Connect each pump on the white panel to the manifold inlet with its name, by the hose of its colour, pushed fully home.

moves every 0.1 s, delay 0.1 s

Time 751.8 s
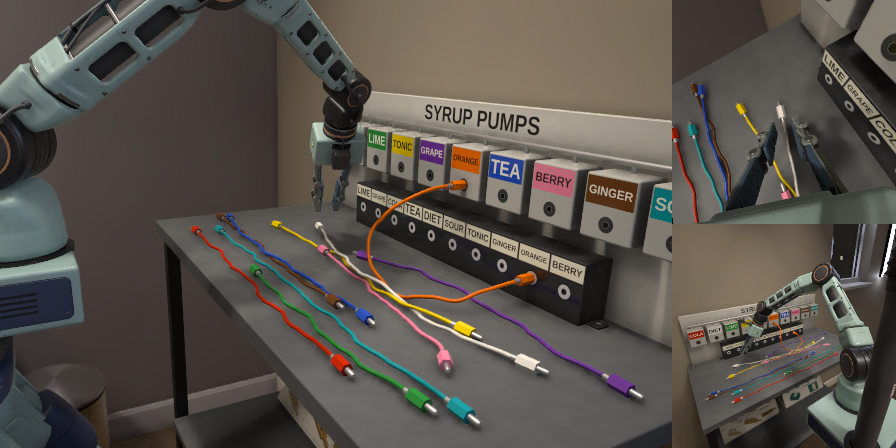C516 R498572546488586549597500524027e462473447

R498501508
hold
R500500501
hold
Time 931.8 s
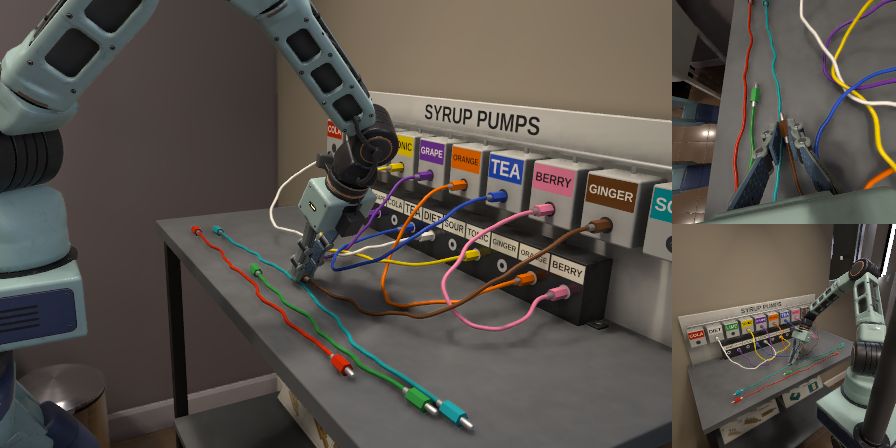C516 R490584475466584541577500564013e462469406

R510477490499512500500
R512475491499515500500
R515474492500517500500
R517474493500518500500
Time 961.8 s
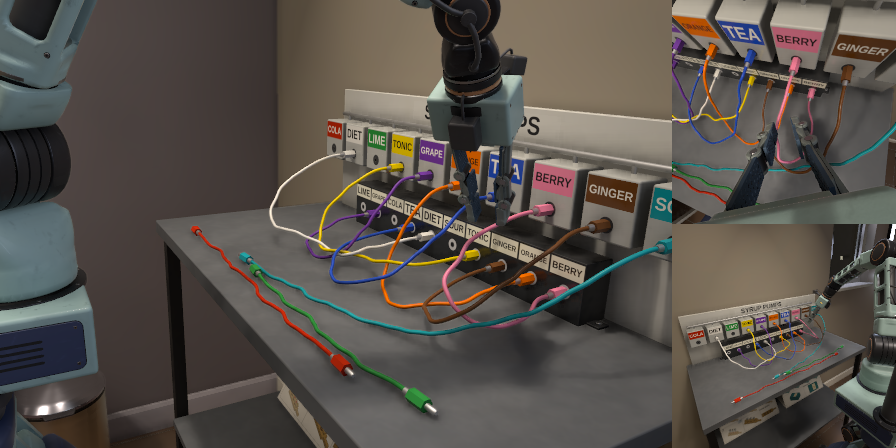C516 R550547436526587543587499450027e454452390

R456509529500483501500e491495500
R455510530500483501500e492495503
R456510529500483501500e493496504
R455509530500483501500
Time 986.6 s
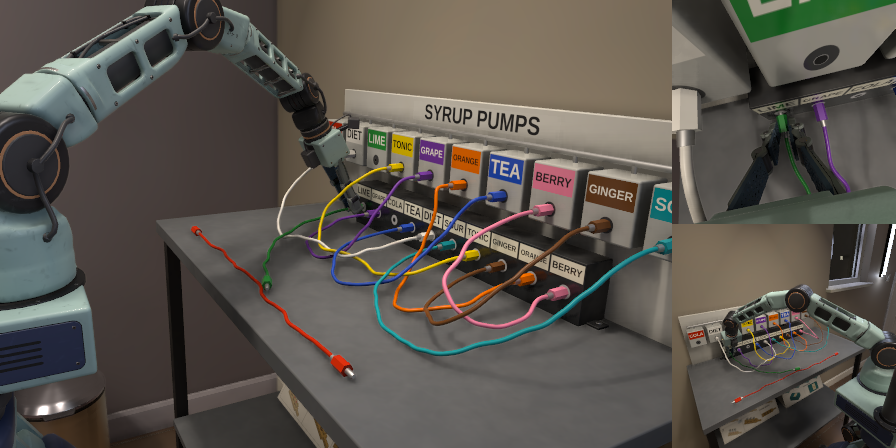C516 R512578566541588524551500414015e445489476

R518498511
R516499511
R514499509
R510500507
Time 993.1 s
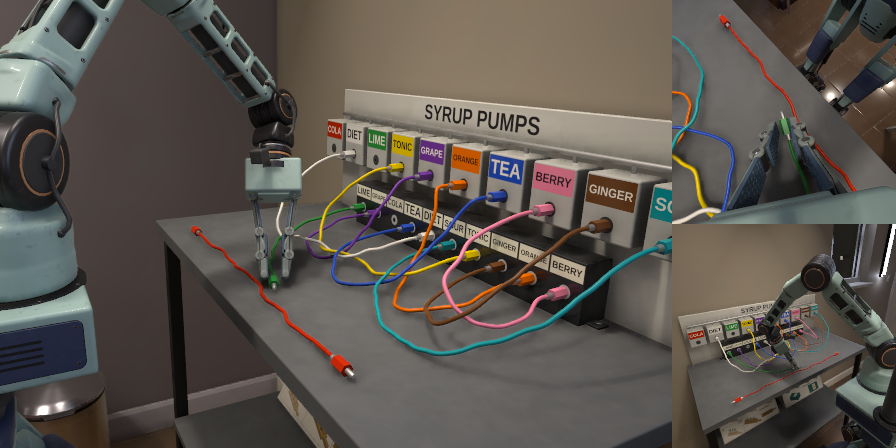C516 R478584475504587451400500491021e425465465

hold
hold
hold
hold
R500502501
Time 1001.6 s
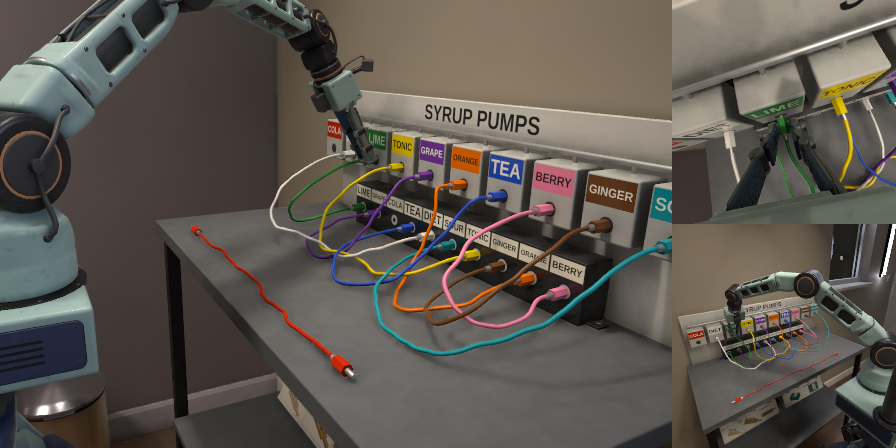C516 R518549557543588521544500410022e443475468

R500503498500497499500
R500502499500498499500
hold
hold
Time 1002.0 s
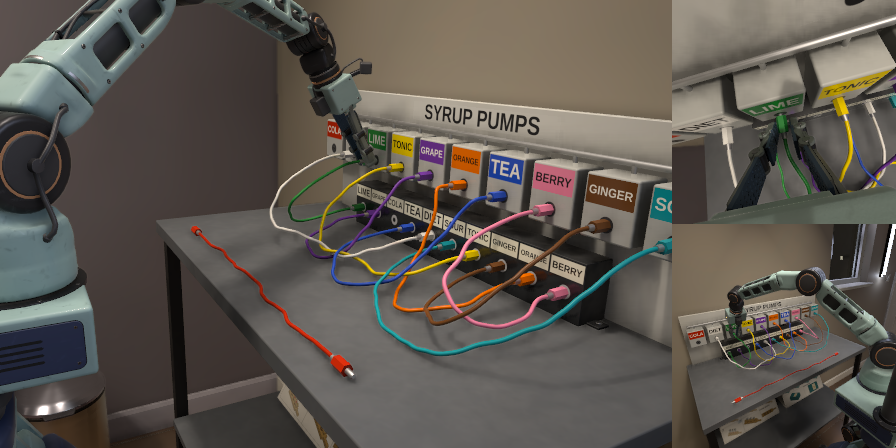C516 R518550556544587524548500412022e443473466

R500500500500500500478
hold
hold
hold
hold
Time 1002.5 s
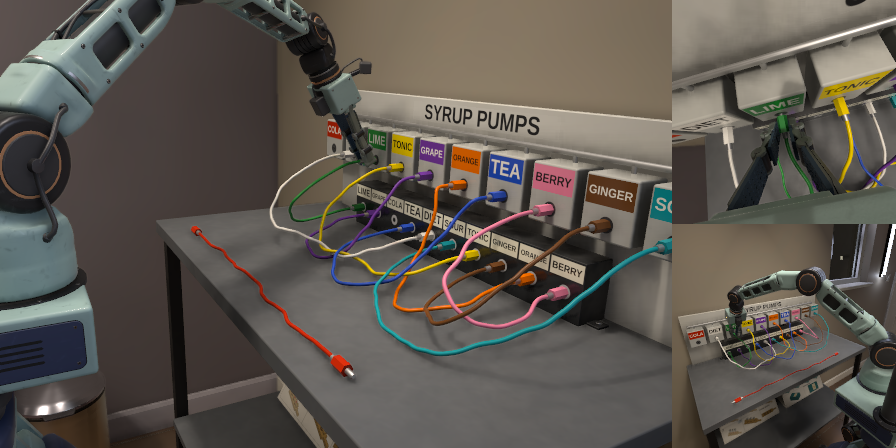C516 R518549556544587524548500412016e443473466

hold
R501500500
R504499502
R507499504
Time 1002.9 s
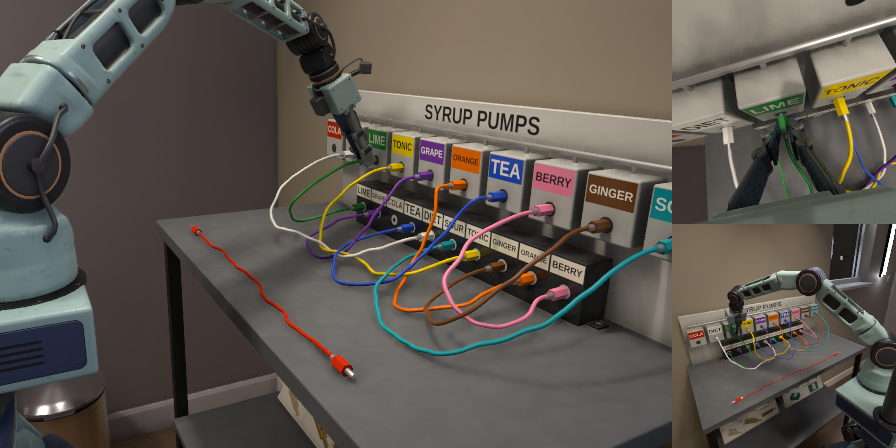C516 R518549556544587524548500412015e443473466

R511499506
R514499508
R518499510
R520499511
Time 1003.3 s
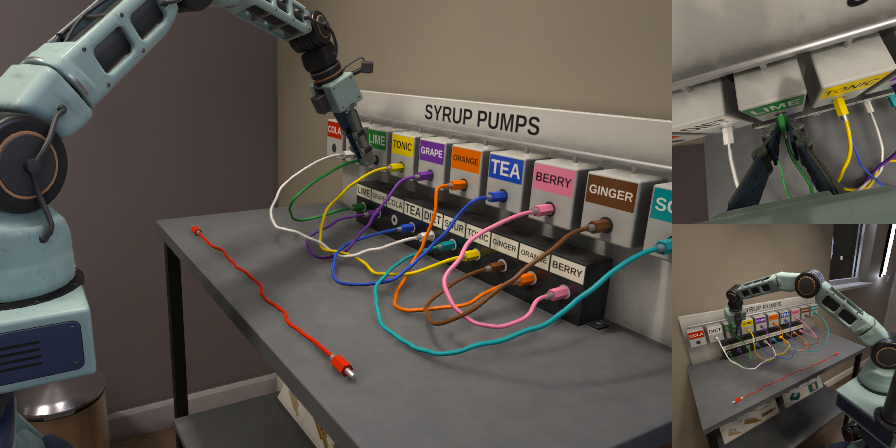C516 R518549557542588522548499412015e445476467

R517499509
hold
R511500506
R506500503
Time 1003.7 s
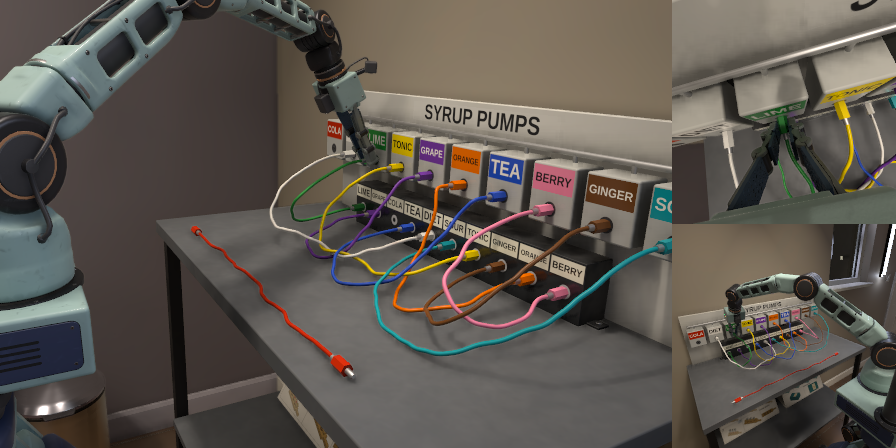C516 R519549557541589522548499412015e446478468

R503500501
R501500500
hold
hold
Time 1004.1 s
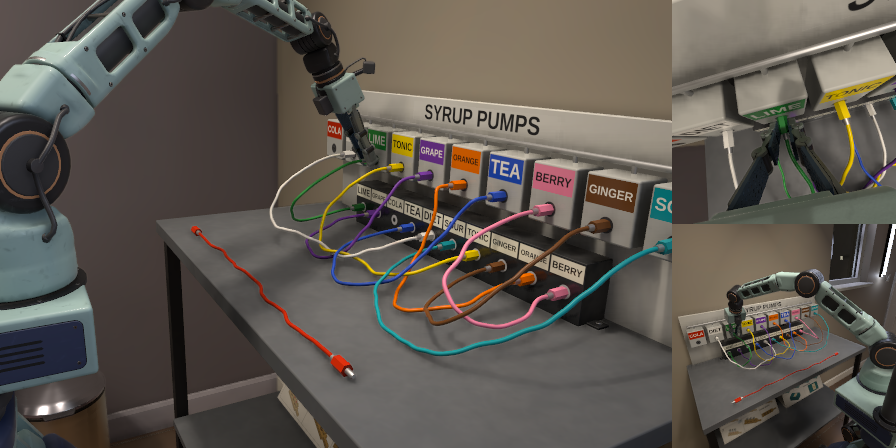C516 R519549557543587523548500412015e444475467

R501500500500500499511
R500499499
R496495498
R491490496
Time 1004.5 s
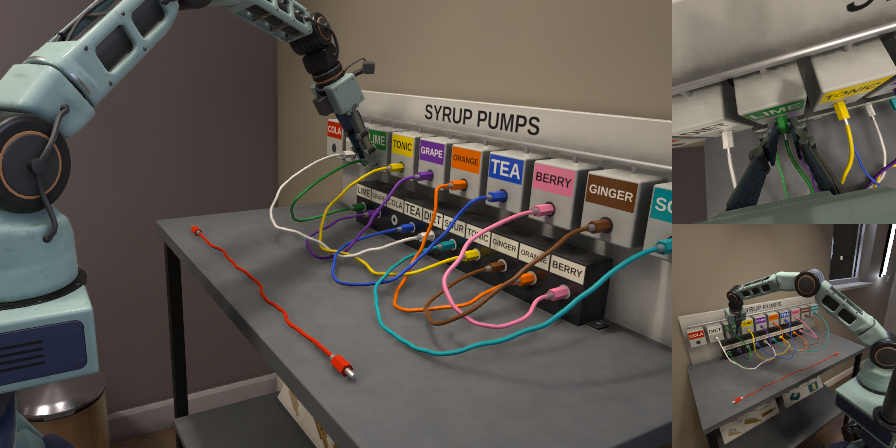C516 R519549557544587523548499412027e444474467

R486485493
R483480491
R482479489
R483481489
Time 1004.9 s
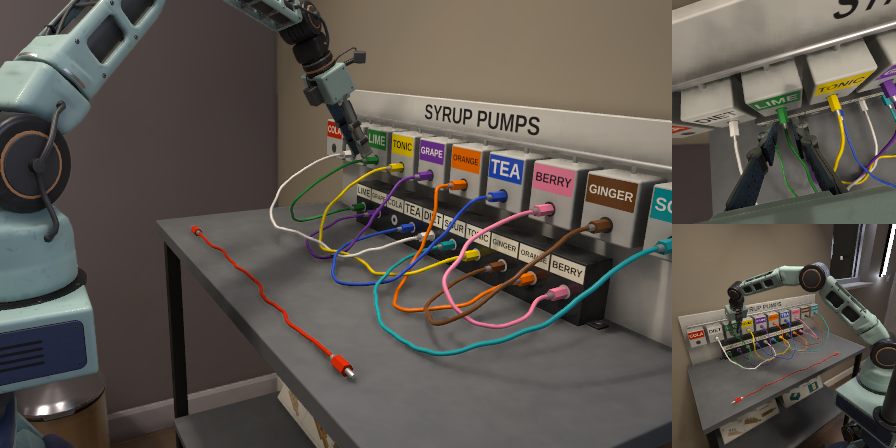C516 R514543554544586524548500412027e440468463

R486487492500500501500
R491492495
R495496498
hold
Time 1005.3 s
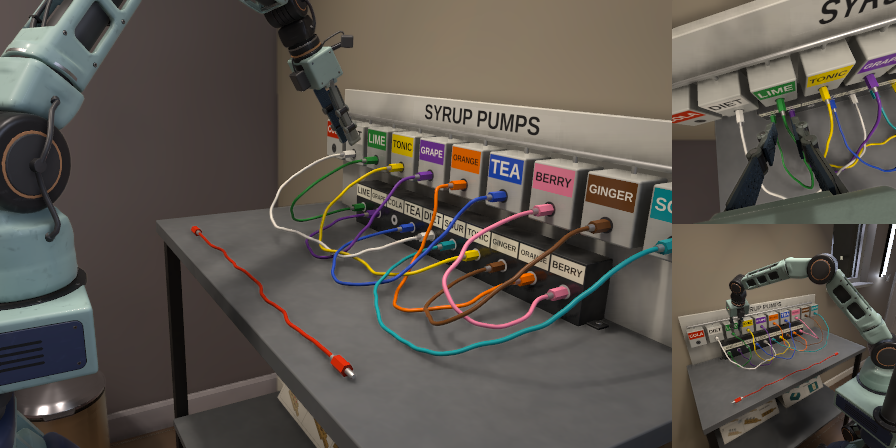C516 R508537551544587524548500412027e435462458

R500500500
hold
hold
B500503500
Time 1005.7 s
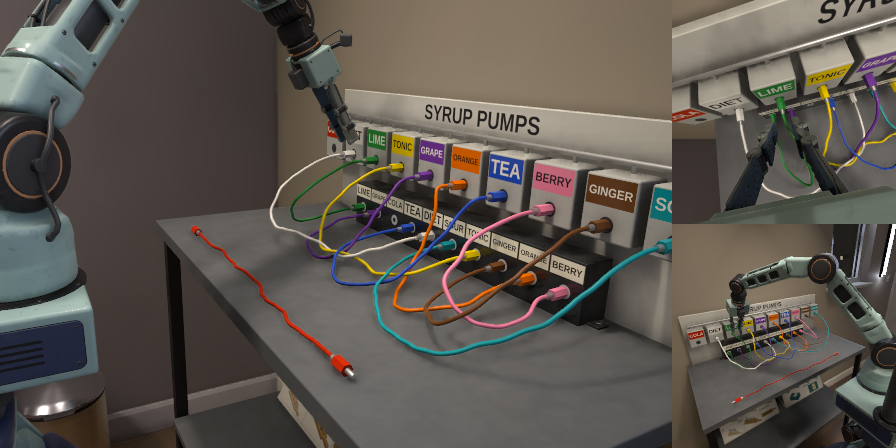C516 R507537550544587524548500412027e435462458

B500509500
B500515500
B500521500
B500526500
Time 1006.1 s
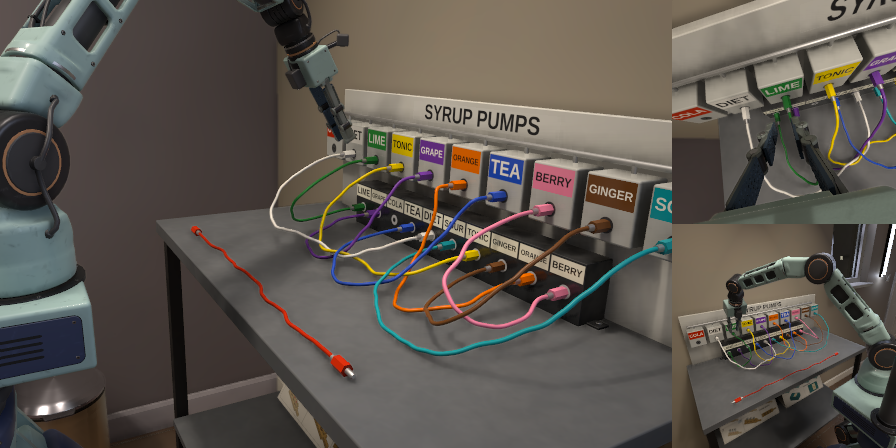C516 R505537554543587524548500412027e434462461

B500530500
B500533500
B500535500
B500535500
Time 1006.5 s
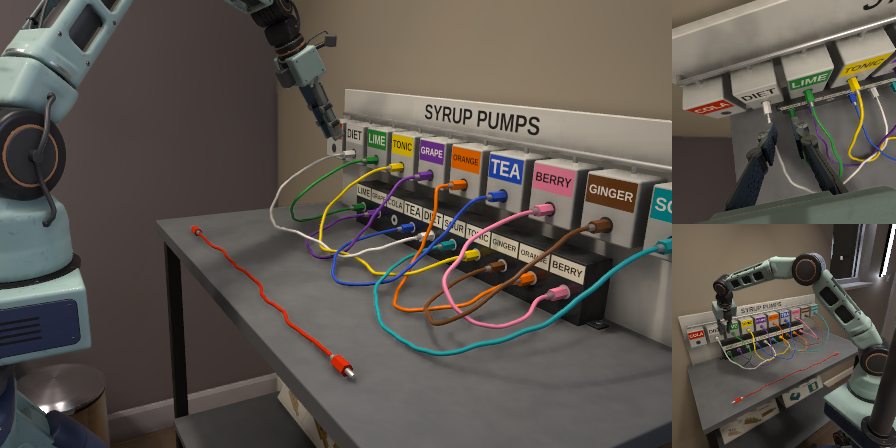C516 R499537566543587524548500412027e428462472

B500534500
B500532500
B500529500
B500526500
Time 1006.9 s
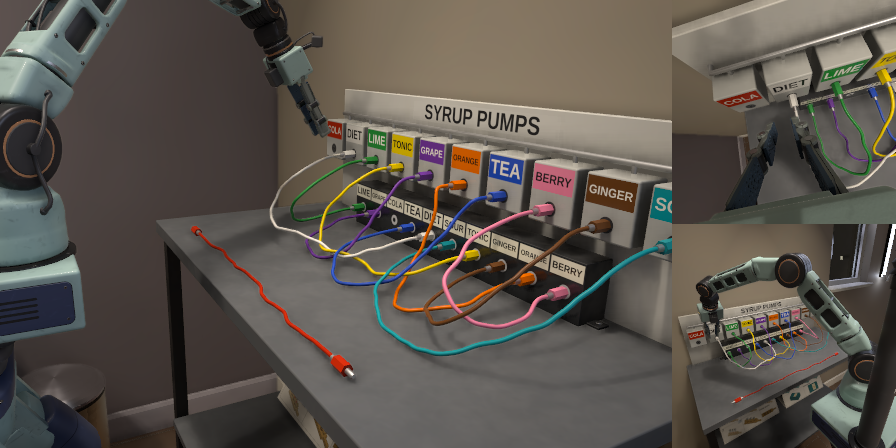C516 R492537579544587524548500412027e420462485

B500521500
B500515500
B500508500
hold
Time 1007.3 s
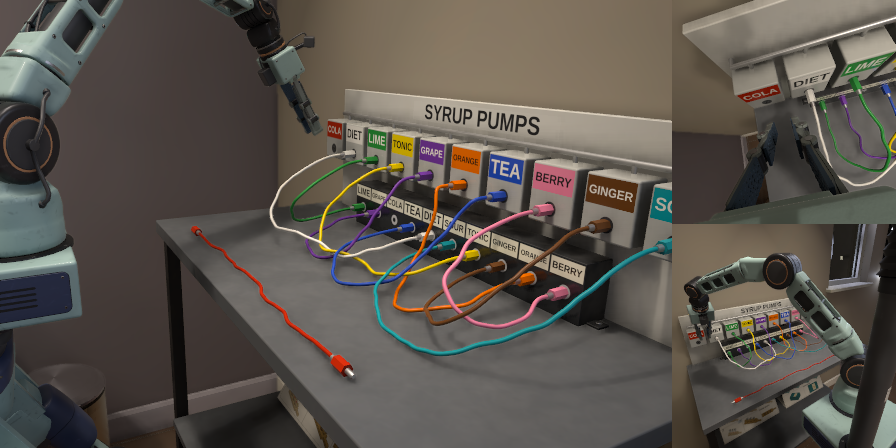C516 R487537587544587524548500412027e416462494

hold
hold
hold
hold
R496502497500497500500
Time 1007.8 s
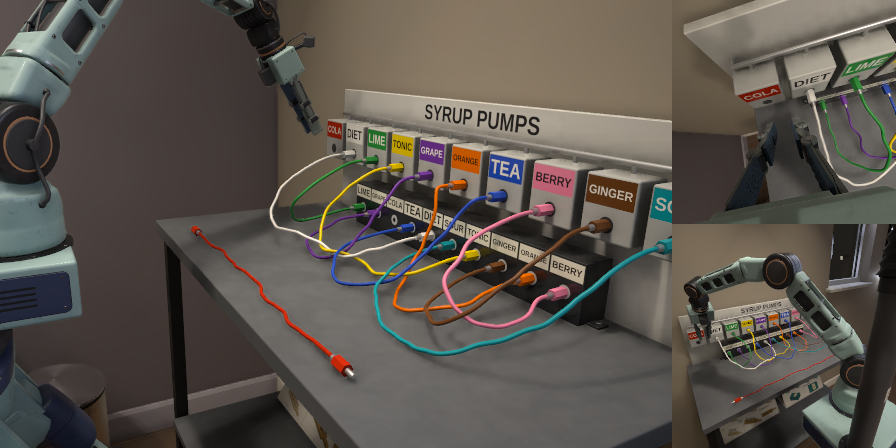C516 R488537586544587524548500412027e416462494

R492505492500494500500
R487507487500490500500
R483509484500487500500
R478511481500484500500
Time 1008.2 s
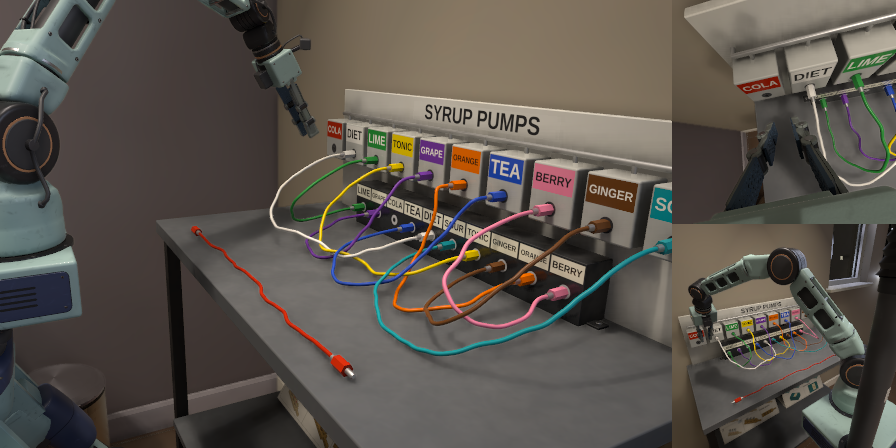C516 R484538584542587528555500417027e414458489

R477512479500482500500
R477512478500482501500
R477513478499482501500
R477513479499482501500
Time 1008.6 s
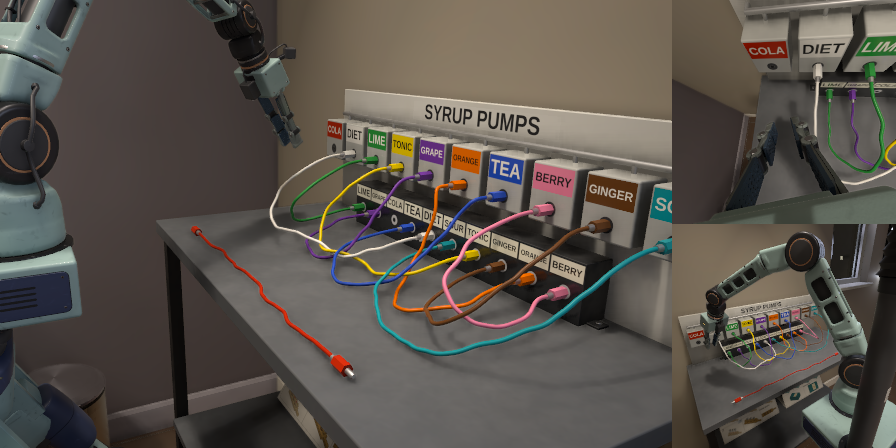C516 R474544575533586538575500434027e413451477

R477513479500482501500
R477513479500482500500
R477513479499481500500
R477513480499481501500
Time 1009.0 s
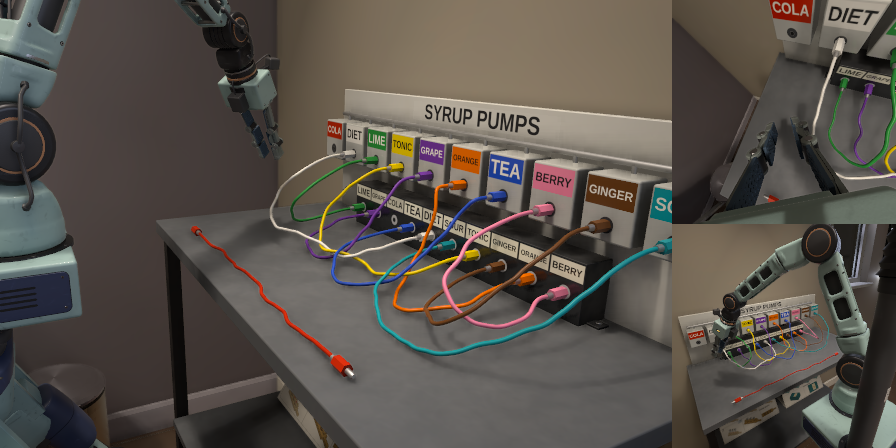C516 R464549566522586545590500456027e413447466

R477513479500481501500
R478512479500482500500
R478513480500482500500
R477513480499482501500
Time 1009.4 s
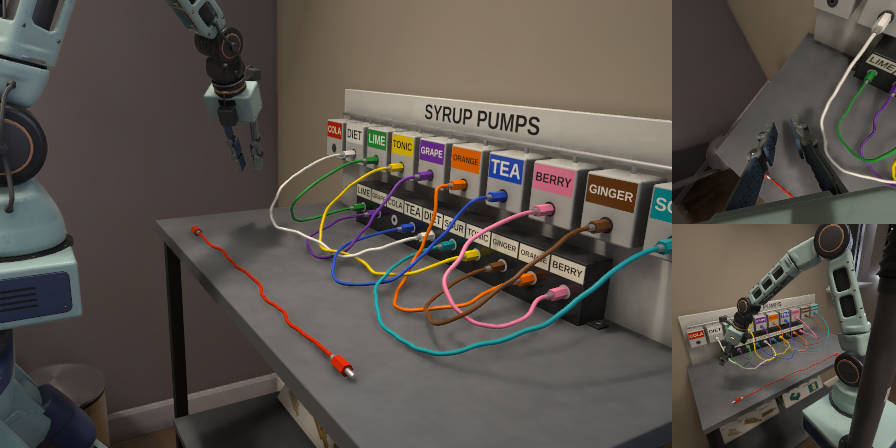C516 R454555557509586550598499483027e415445458

R477514479499481501500
R477513480500481500500
R477513480500481500500
R477513480500481500500
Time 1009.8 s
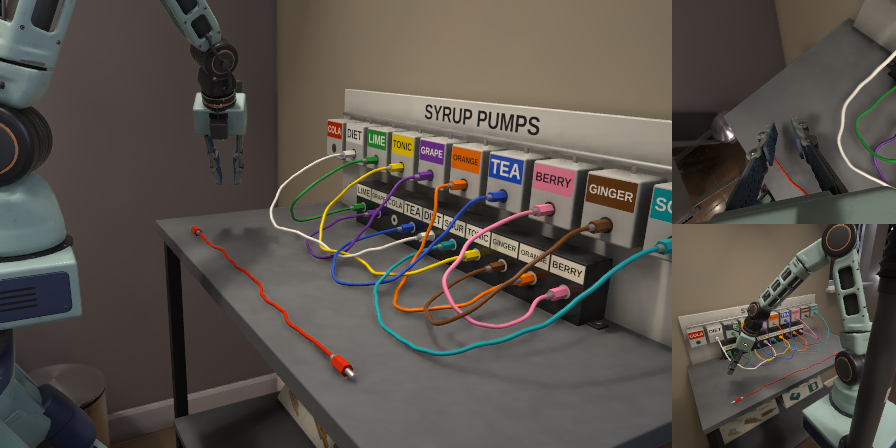C516 R444561548495586550600500510027e419445451

R478514482500482501500
R481515485500484501500
R485517488499486500500e516507500
R492516492499490500500e514507503
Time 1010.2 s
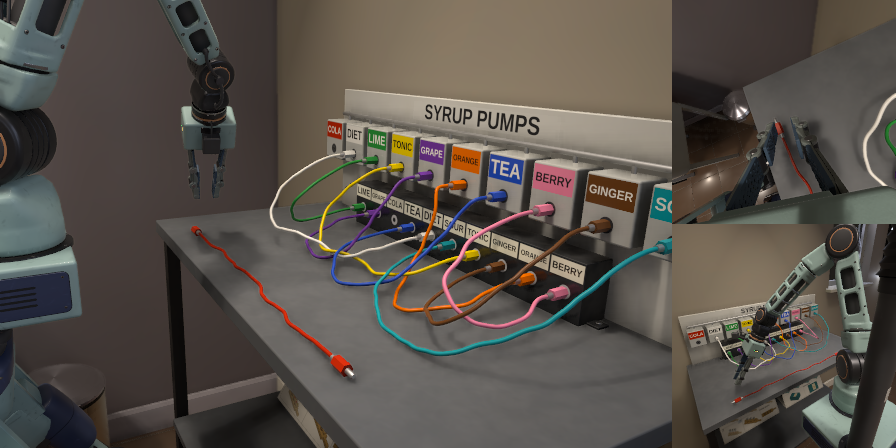C516 R434567541482586547593500536027e425447447

R496514496500494500500e513506504
R499508499500498500500e508504503
R499504500
hold
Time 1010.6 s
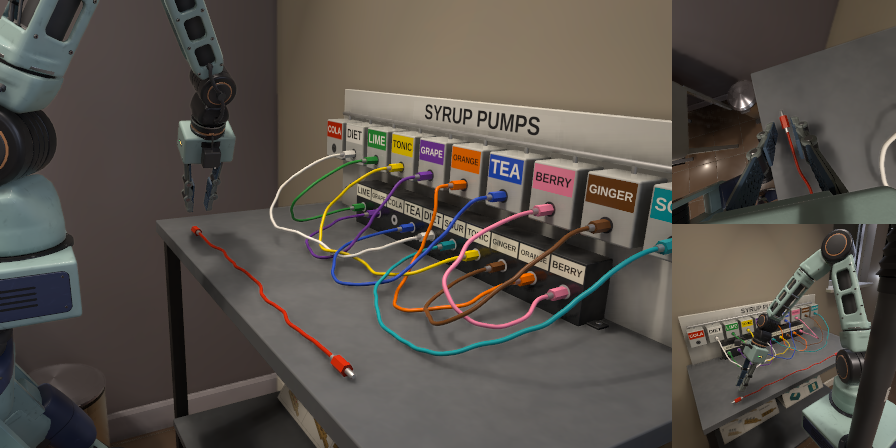C516 R432573539477586545589500545027e431450448

hold
hold
R498507504500498500500
R496514507499496500500
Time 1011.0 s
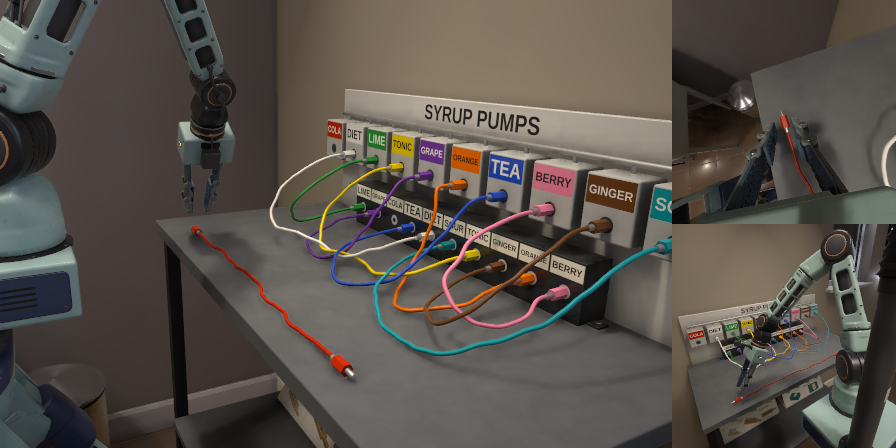C516 R432573539477587545589500545027e431450448

R496520507499496500500
R496523506500497499500
R497522503500498499500
R499517501
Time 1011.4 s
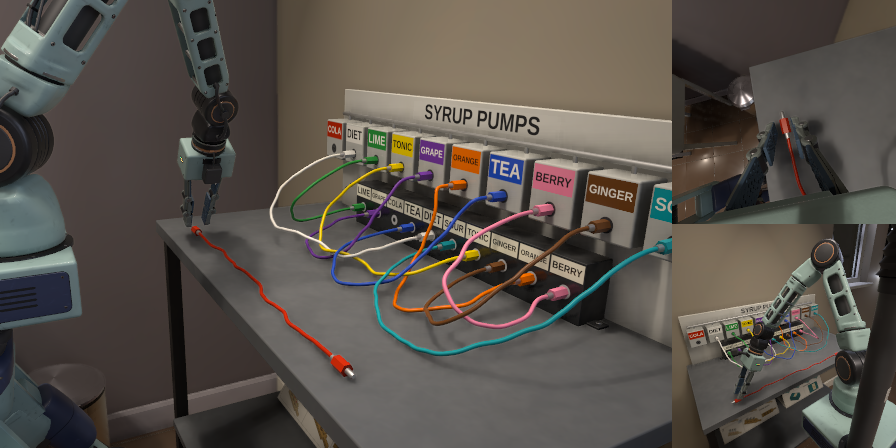C516 R430582542475587543587500550027e438455454

R501510500
R500505500
R500503500
hold
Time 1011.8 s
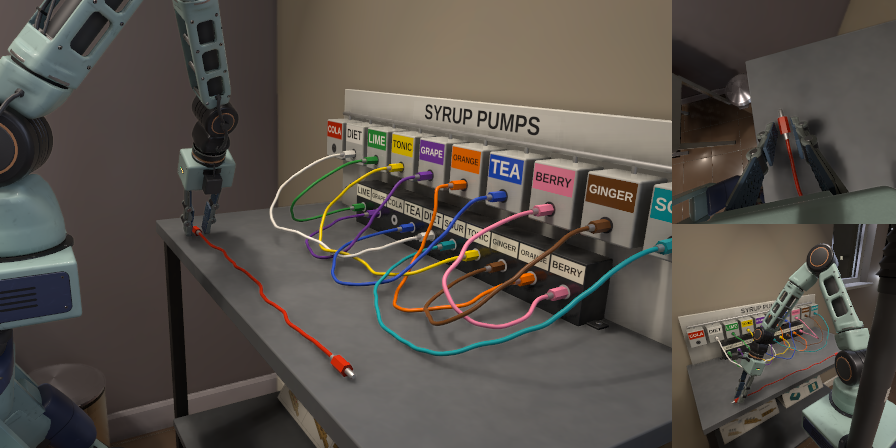C516 R430586542475587542586500551027e442458457

hold
R500501500500500500490
R500501500500500500490
R500501500500500500490
R501501500500500500480
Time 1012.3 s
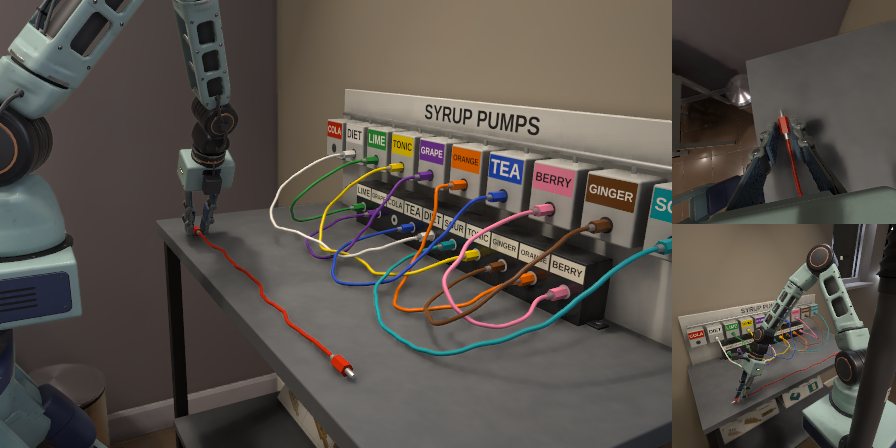C516 R430586542475587543586500551017e442458457

hold
hold
hold
hold
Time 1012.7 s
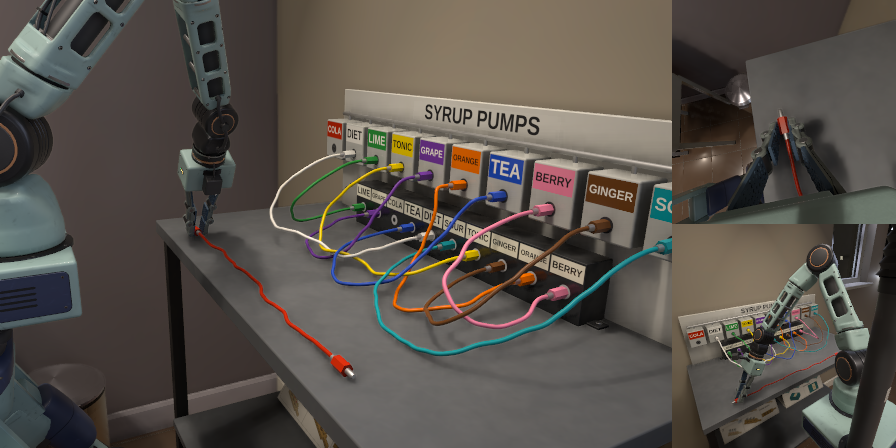C516 R430586542475587543586500551016e442458457

hold
hold
R500492500500501500500
R501483501500503500500
